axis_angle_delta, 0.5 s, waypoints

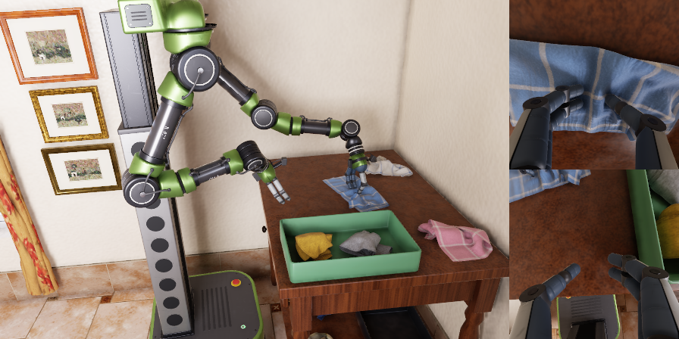R 337 -128 863, 50 -4 -86, -6 -100 1, 40, tips 0 -29 146, 12 28 147, -12 28 147. L 668 4 777, 0 0 -100, 18 -98 0, 31, tips 0 25 145, 12 -23 146, -12 -23 146. Base. Camera 90 -1291 1542, 12 89 -43, 99 -15 -5

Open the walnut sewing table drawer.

right position: 0.0 0.0 -0.1; rotation: 0.64 0.04 0.77 0.6; gripper: 4.0; thumb: 0.0 0.0 0.0; index: 0.0 0.0 0.0; middle: 0.0 0.0 0.0
left position: -0.2 0.0 -0.4; rotation: 0.45 0.88 -0.15 0.3; gripper: 0.0; thumb: 0.0 -2.1 -0.8; index: 0.0 1.5 -0.5; middle: 0.0 1.5 -0.5
base: 0.0 0.0 0.0
